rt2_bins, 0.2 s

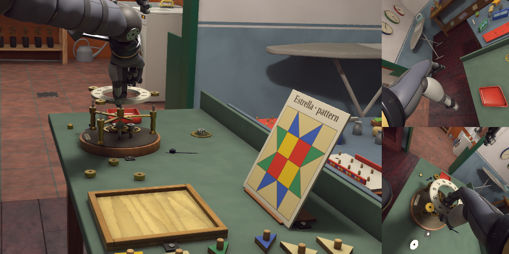R 431 -359 933, 4 7 -100, 51 86 8, 19, tips 16 30 124, 23 64 125, 6 64 126, -10 43 56, -22 42 51. L 630 -25 1109, 0 0 -100, -100 0 0, 96, tips 15 12 123, 21 -106 124, 4 -106 125, -13 -107 122, -28 -104 102. Base. Camera -137 -1465 1230, 55 79 -28, 83 -56 5

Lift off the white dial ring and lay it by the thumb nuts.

0 124 125 133 127 131 107 244 128 128 128 128 128 128 128 128 128 128 128 128 128 128 128 128 128 128 128 128 128 0 128 128 128 128 128 128 128 128 128 128 128 128 128 128 128 128 128 128
